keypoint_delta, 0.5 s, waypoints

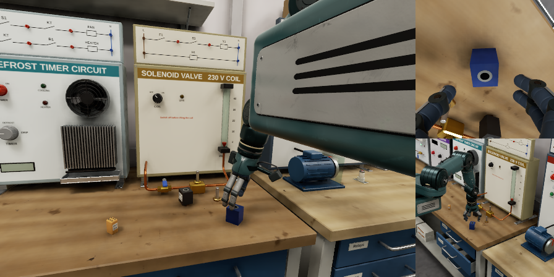R 80 247 510, -19 98 11, -52 0 -85, 61, tips 0 -38 122, 10 37 123, -10 37 123. Camera 313, 1 18 98, 100 -3 0

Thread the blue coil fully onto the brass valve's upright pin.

R502536499491500487507500514t500508500i500493500m500493500
